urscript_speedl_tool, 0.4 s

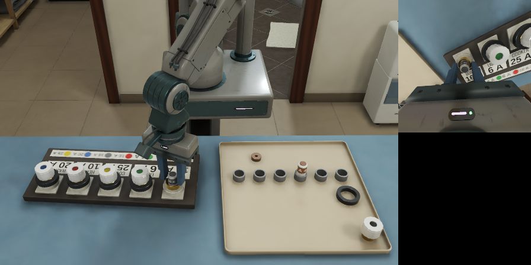R -66 639 620, 0 100 0, -91 0 42, 32. Base. Camera 710, -1 64 77, 100 1 0

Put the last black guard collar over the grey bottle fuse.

speedl(in_tool([0.000, 0.000, -0.020, 0.00, 0.00, 0.00]), a=5)
rq_move(182)
set_base([0.000, 0.000, 0.000])
